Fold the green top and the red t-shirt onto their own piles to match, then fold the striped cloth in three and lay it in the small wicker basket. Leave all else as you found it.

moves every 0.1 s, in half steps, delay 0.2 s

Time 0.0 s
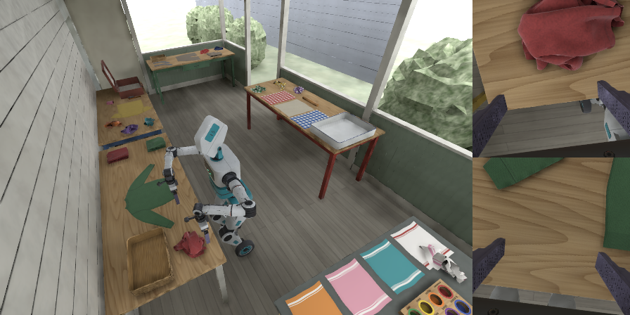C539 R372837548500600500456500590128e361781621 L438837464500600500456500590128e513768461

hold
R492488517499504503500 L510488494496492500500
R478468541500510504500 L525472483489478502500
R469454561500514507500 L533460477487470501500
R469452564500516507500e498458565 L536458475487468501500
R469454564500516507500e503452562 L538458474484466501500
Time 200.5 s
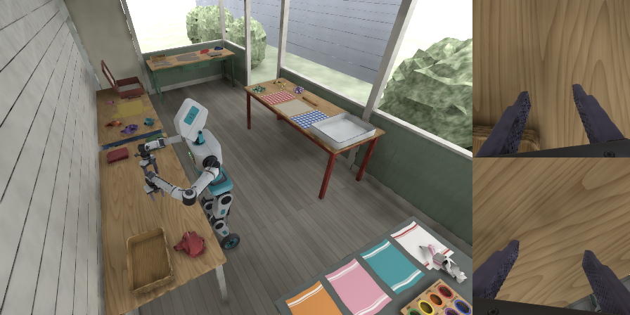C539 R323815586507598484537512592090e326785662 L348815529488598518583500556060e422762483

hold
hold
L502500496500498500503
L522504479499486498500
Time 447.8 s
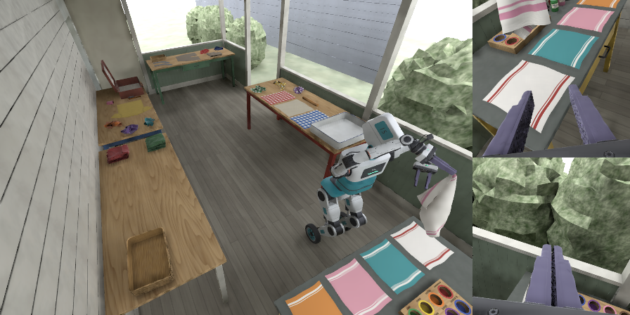C539 R776711462563531429425500434003e673733517 L812804520457553427414500551050e866798636

B509500449
R500500500 B510500445
B511499441
B511499437
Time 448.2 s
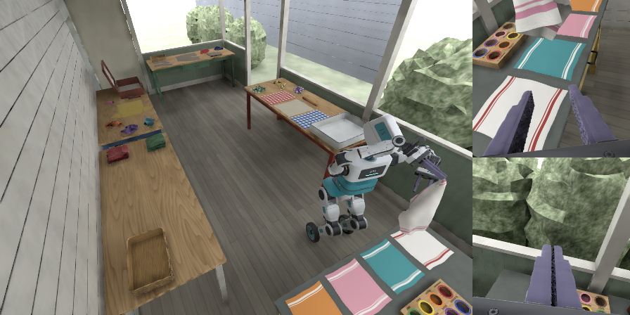C539 R755711453550531419415500447003e661733525 L800804504445553435424500564050e873797606

B511499434
L498500501 B512499431
R498500501500502500500 B513499428
B513499425
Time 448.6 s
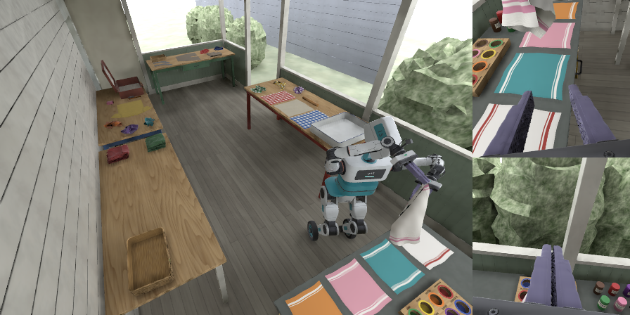C539 R731712447536531412407500463003e653733533 L784804490435553446436500577050e874797582

B513499423
B514499421
B514499419
L499500498 B514499417
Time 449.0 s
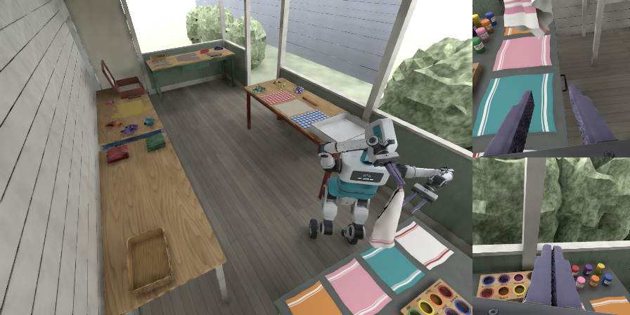C539 R694712447511531405401500488002e640733552 L757804474423553464458500591050e866797536

B515499416
B515499415
B515499414
B515499414
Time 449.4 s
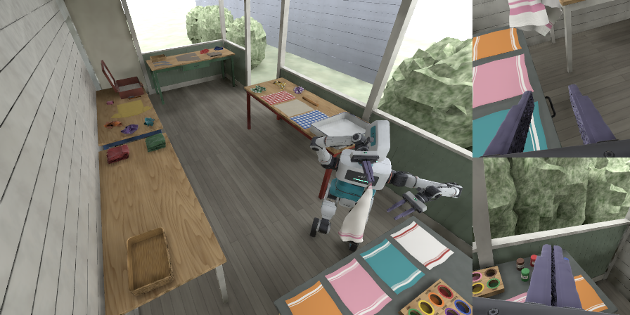C539 R664712454490531405401500511002e635733566 L731804466417553482479500598050e854797507

B515499414
B515499414
B515499414
B515499415
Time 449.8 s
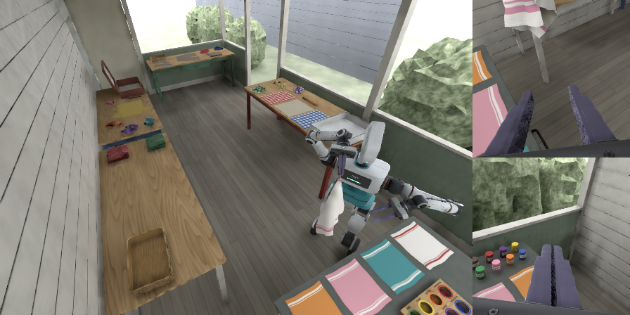C539 R631712470466531411407500536002e633733586 L699804465415553504505500600050e829797473

B514499417
B514499418
B514499419
B514499421
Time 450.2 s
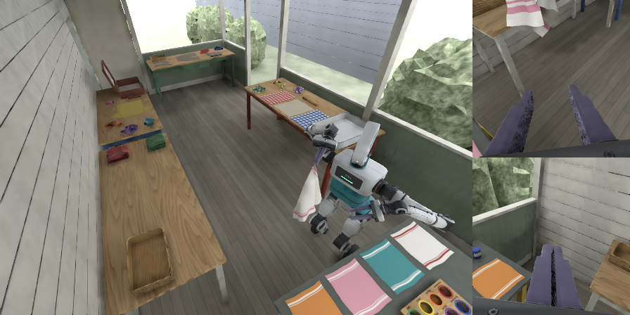C539 R605712495444531423419500559002e636733606 L669804472419553526530500595050e796797446

B514499424
B513499427
B512499429
B512499432
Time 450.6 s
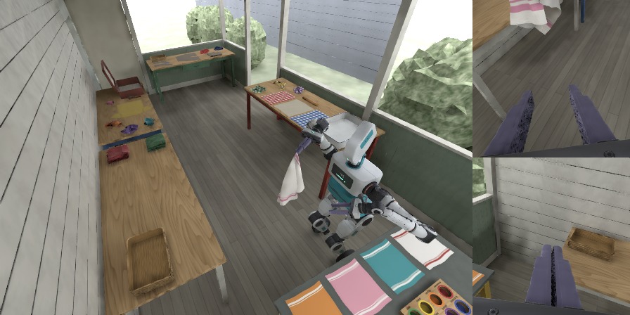C539 R585712526426531440437500578002e645733627 L641804487429553546554500584050e752797427

B511499435
B511499439
R502498499 L502498499 B510500443
B509500447
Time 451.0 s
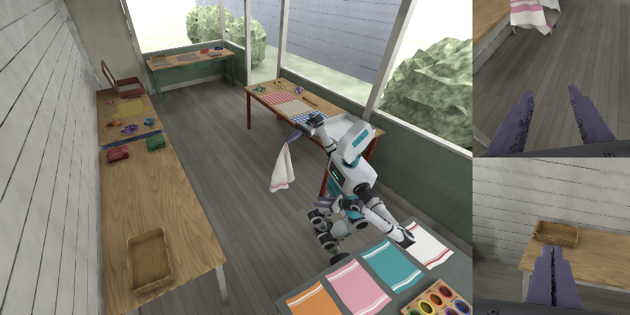C539 R576712549416531454452500588002e653733637 L625804501438553558568500573050e727797423

R501500497 B508500451
B508499455
B508499459
B507500463
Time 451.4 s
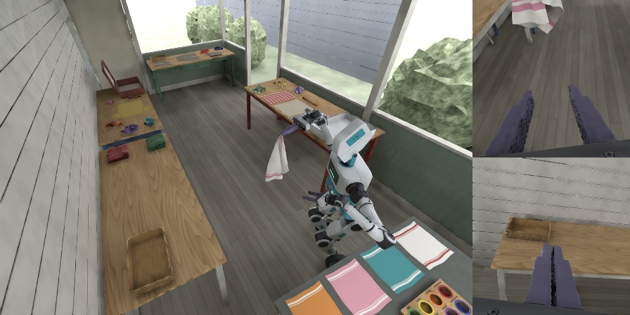C539 R572711570410531468467500594002e662733645 L613804515448553567579500561050e701797422

B505500468
B504500474
L502500499 B504500479
R499500498 B503500483
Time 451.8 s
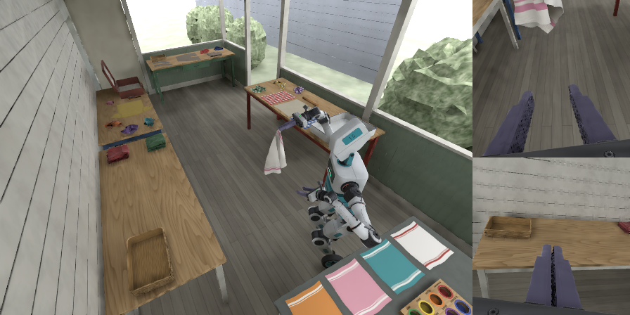C539 R572712587407531479478500597002e670733652 L605804527456553572585500552050e679797425

L501502497 B502500488
L502500499 B501500493
B502500498
B507500500
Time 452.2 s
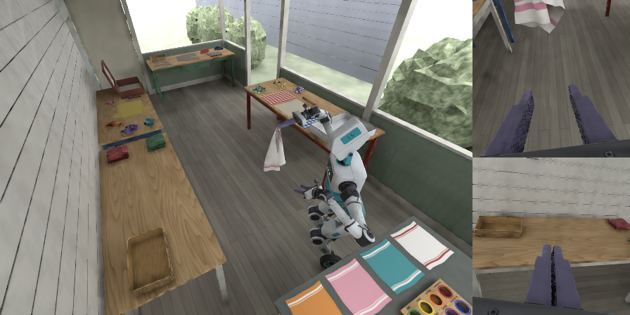C539 R572712592406531483482500598002e673733653 L603804531459553574587500549050e673798427

R499500498 B516500501
B526500500
B535500500
R497502502500498500500 B544500500
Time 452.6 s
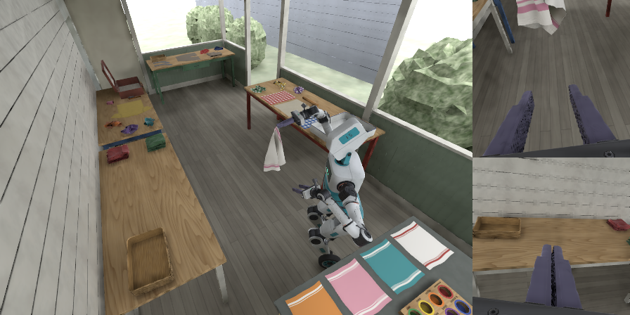C539 R568711592406531483482500598002e670733653 L599804532459553574587500549050e670798427

B551500500
B557500500
B561500500
B565500501
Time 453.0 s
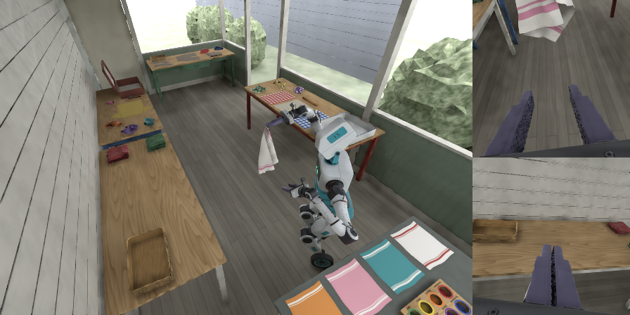C539 R548711596407531482481500598002e652733657 L579804536459553574587500549050e653798431

B568500501
B569500500
B568500500
B566500500
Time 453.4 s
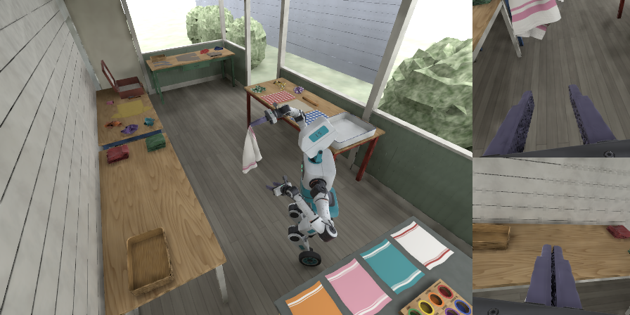C539 R515712602407531482481500598002e616733664 L547804542459553574587500549050e618798437

B564500501
B560500501
B554500500
B547500500
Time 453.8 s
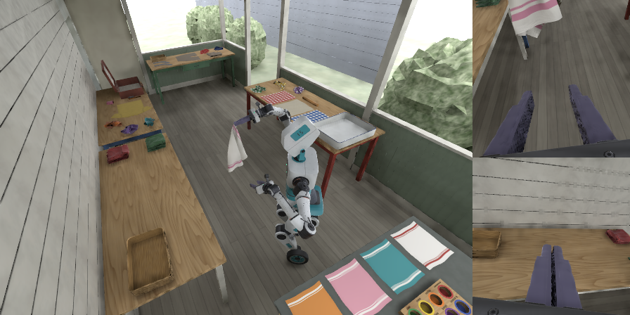C539 R491712607407531481480500598002e595733668 L523804546459553574587500549050e596798441

B539500500
B531500500
B522500500
B512500500
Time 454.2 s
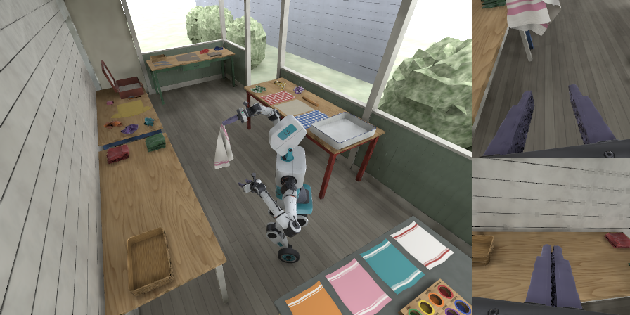C539 R470712611407531481480500598002e571733672 L502804550459553574587500549050e573798446

B505500501
B506500505
B513500512
B523501519
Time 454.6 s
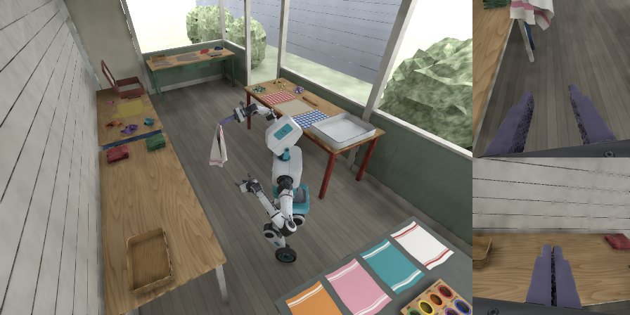C539 R467711611407531481480500598002e568733673 L499804551458553574587500549050e569798446

B531501526
R496502498 B539501532
L499500498 B545501538
B552502543
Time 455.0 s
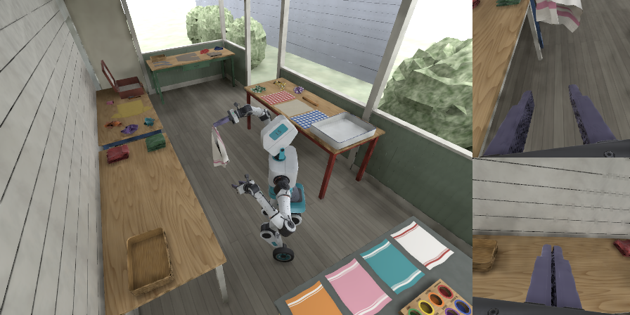C539 R452711602408531474473500596002e547733672 L489804544453553570583500556050e567798446

R496500498 B557503548
L499502498 B561503552
B564503555
B568503557
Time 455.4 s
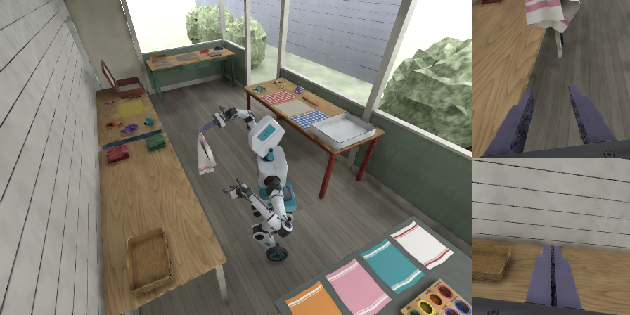C539 R430711586412531463461500592002e521733668 L473804533444553564576500566050e564798446

B570504558
B570504559
R501500497 B570504560
B569504559
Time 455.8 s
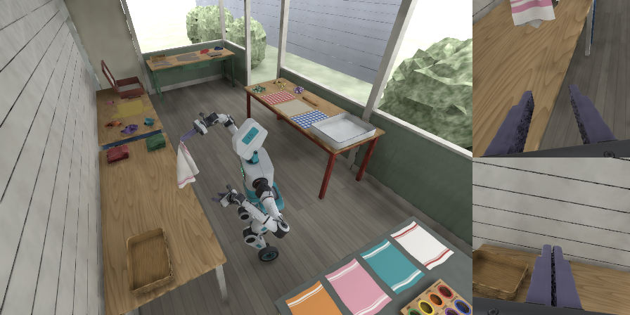C539 R398712555421531447444500583002e467733651 L451804512433553552561500579050e557798444

B567504556
B563503553
B559503551
B554502547
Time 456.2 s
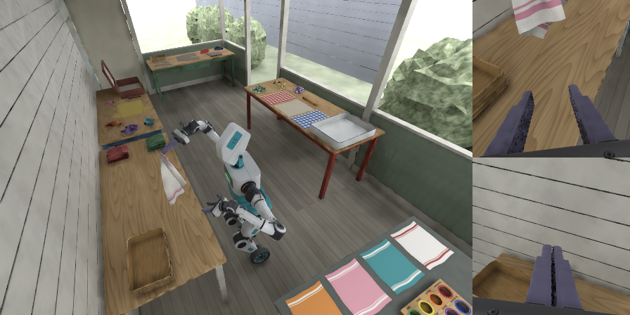C539 R378712527430531435432500573002e437733635 L438804492426553541548500587050e553798441

B549502541
B543501536
B535501530
B527501524
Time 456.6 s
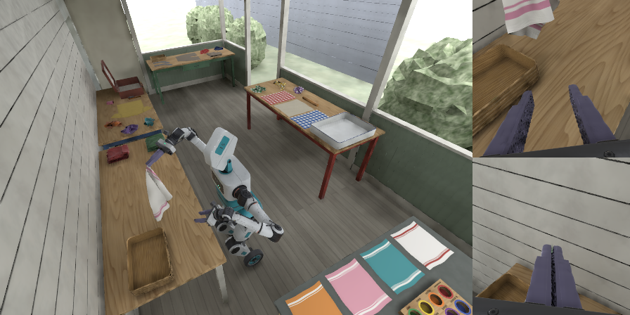C539 R365712499440531426423500563002e406733614 L428804474421553531536500593050e550798439

R502498503 L501498502 B520501517
R502498503 B512500510
R500500504 B506500503
B512500500
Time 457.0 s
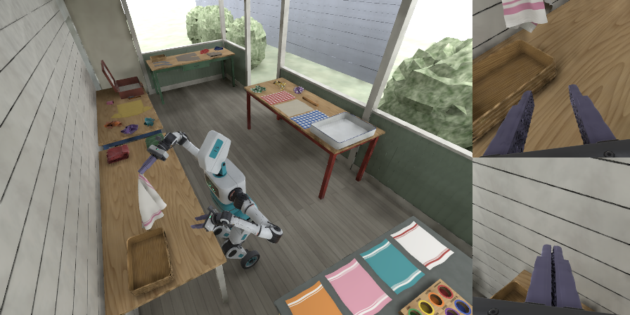C539 R360712486445531423419500558002e392733601 L425804464419553525530500595050e548798437

L501500502 B526500500
B538499500
B539500500
B529500500
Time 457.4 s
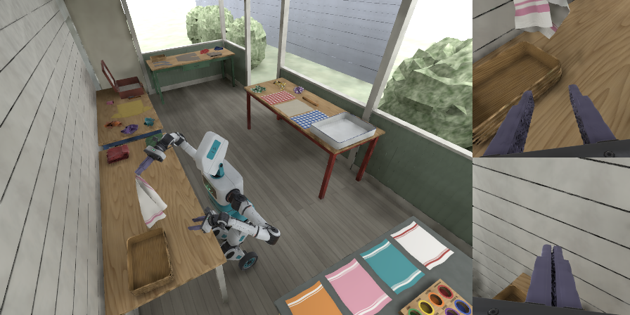C539 R355711482445530422418500558002e386733597 L419804460419553525529500596050e544798434

B513500500
hold
hold
hold
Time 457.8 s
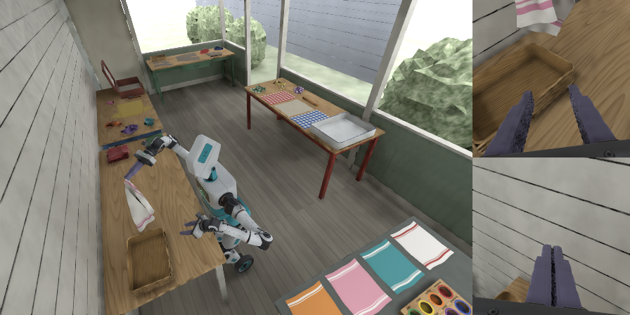C539 R345712476445531422418500558002e375733590 L409804454419553525530500595050e533798427

hold
hold
hold
hold
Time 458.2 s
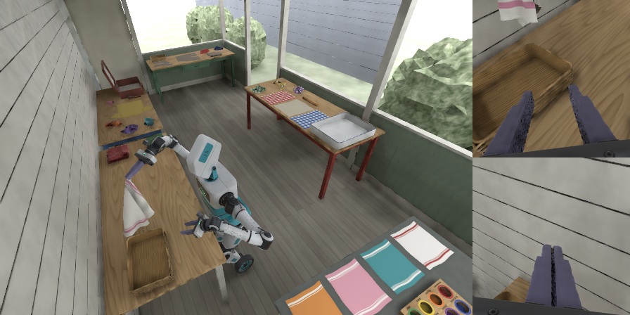C539 R346712477445531422418500558002e376733591 L410804455419553525530500596050e533798428

hold
hold
hold
hold
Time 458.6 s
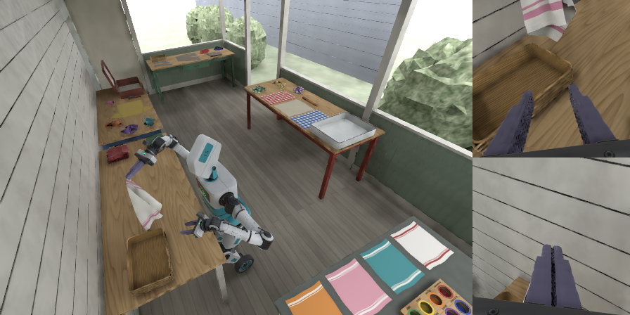C539 R345712476445531422418500558002e376733591 L410804455419553525530500596050e533798428

hold
hold
hold
hold
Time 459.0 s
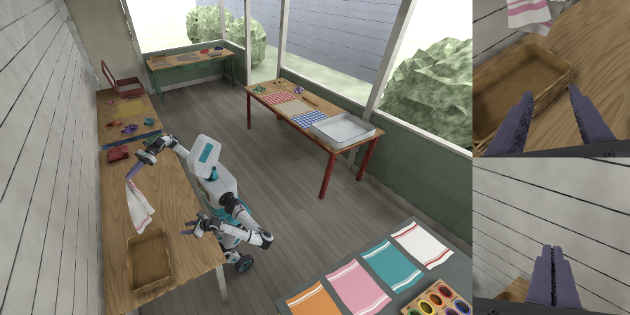C539 R345712476445531422418500558002e376733591 L410804455419553525530500596050e533798428

hold
hold
hold
hold
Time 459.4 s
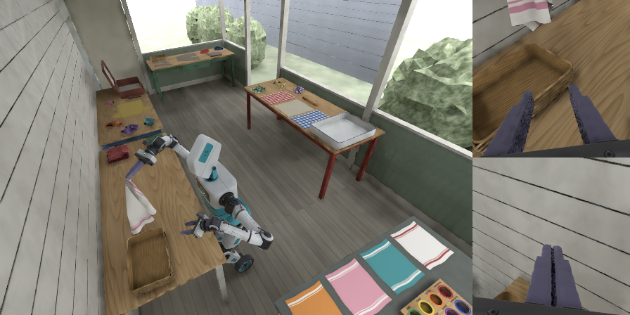C539 R345712476445531422418500558002e376733591 L410804455419553525530500596050e533798428

hold
hold
hold
hold
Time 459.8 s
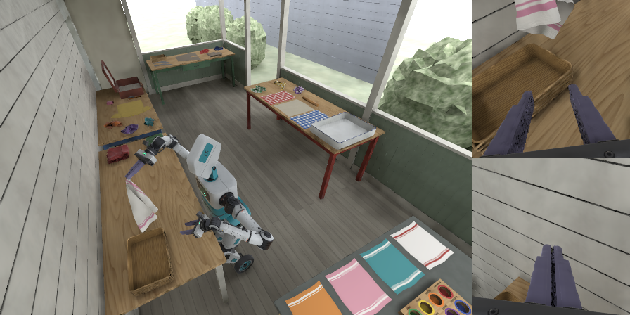C539 R345712476445531422418500558002e376733591 L410804455419553525530500596050e533798428

hold
hold
hold
hold
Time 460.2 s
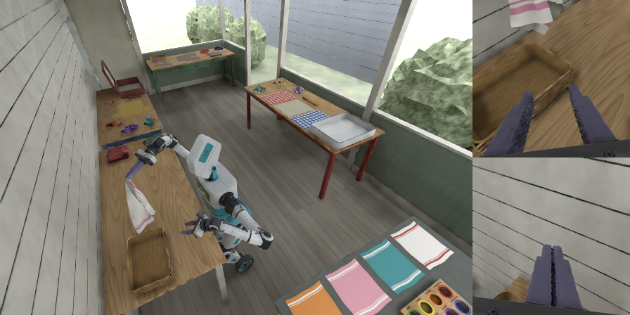C539 R345712476445531422418500558002e376733591 L410804455419553525530500596050e533798428

hold
hold
hold
hold
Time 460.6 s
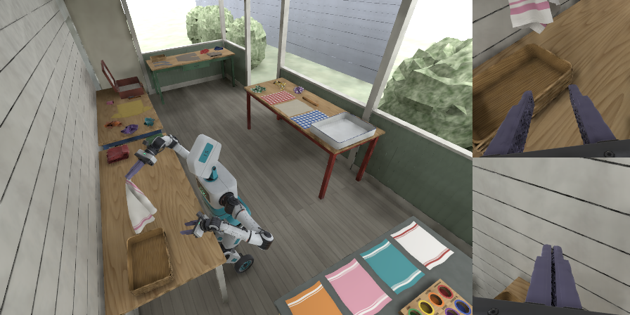C539 R345712476445531422418500558002e376733591 L410804455419553525530500596050e533798428

hold
hold
hold
hold
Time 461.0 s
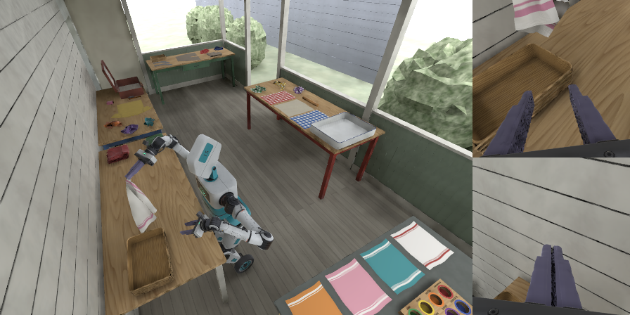C539 R345712476445531422418500558002e376733591 L410804455419553525530500596050e533798428

hold
hold
hold
hold
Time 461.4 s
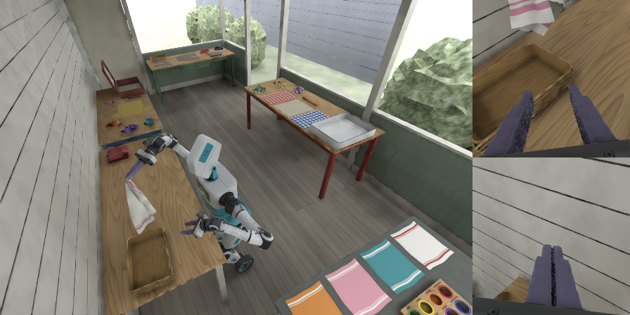C539 R345712476445531422418500558002e376733591 L410804455419553525530500596050e533798428

hold
hold
hold
hold
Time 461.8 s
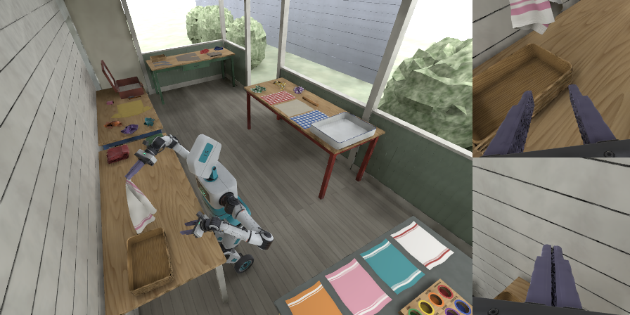C539 R345712476445531422418500558002e376733591 L410804455419553525530500596050e533798428

hold
hold
hold
hold
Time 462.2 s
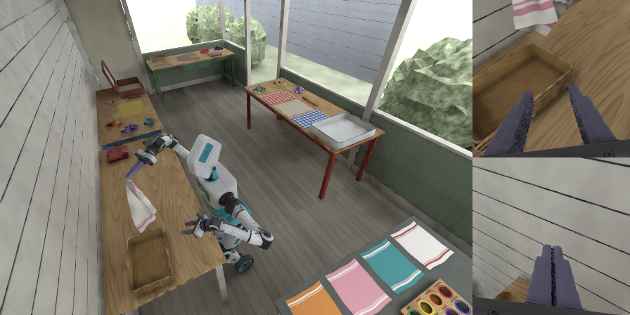C539 R345712476445531422418500558002e376733591 L410804455419553525530500596050e533798428

hold
hold
hold
hold
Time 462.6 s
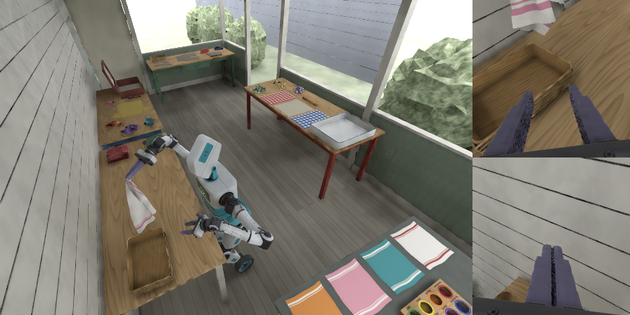C539 R345712476445531422418500558002e376733591 L410804455419553525530500596050e533798428

hold
hold
hold
hold
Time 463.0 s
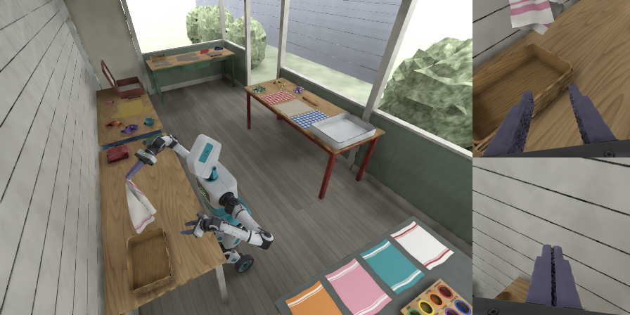C539 R345712476445531422418500558002e376733591 L410804455419553525530500596050e533798428

hold
hold
hold
hold
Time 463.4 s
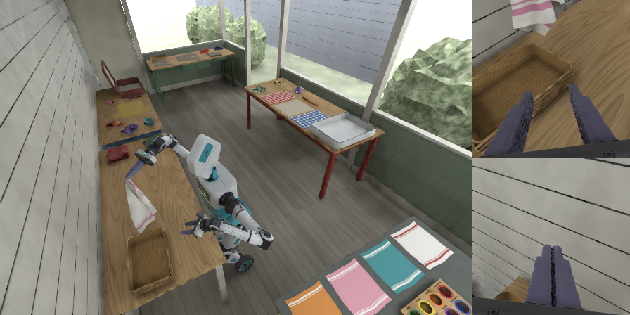C539 R345712476445531422418500558002e376733591 L410804455419553525530500596050e533798428

hold
R492504514498510492500 L490502506500502500500
R486506527494520483500 L481506514
R482508532492522479500 L475508517500502500500
R482508532492522479500 L477506516501504502500
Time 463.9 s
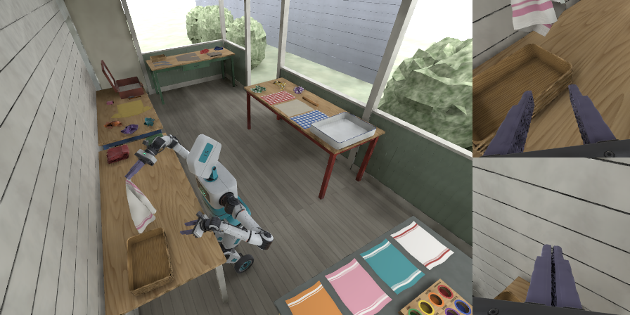C539 R345712478443531424420502560002e376733591 L409804455419553526530500595050e532797427

R482508532495524480500 L477506516
R484508531495524480500 L477506516501502502500
R484510531495522480500 L477506516
R485510533492522479500 L477506516498504501500
